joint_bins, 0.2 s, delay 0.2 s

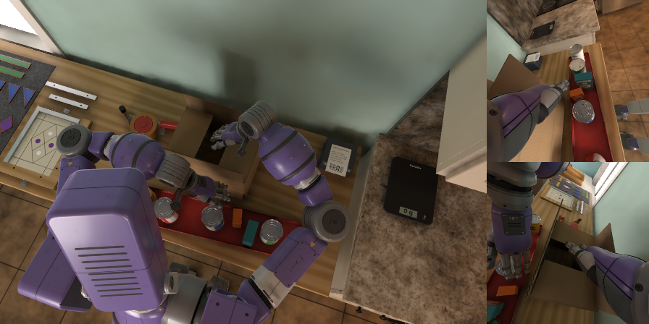R joints 110 33 -72 93 97 -92 -10, 471 -74 319, -13 -31 -94, 28 90 -33, 30, tips 57 103 74, 27 143 96, 5 153 102, -18 145 98. L joints 102 33 -77 130 85 -86 37, 305 16 238, -26 28 -92, -45 81 37, 28, tips 56 -104 74, 27 -144 97, 4 -151 106, -18 -144 99. Torso joints 481. Base. Camera 134 -188 1219, 33 10 -94, 31 -95 1

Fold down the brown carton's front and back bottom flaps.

135 114 130 91 130 122 133 77 128 128 128 128 128 128 128 128 128 128 128 128 125 149 133 130 137 128 103 76 128 128 128 128 128 128 128 128 128 128 128 128 128 128 128 128
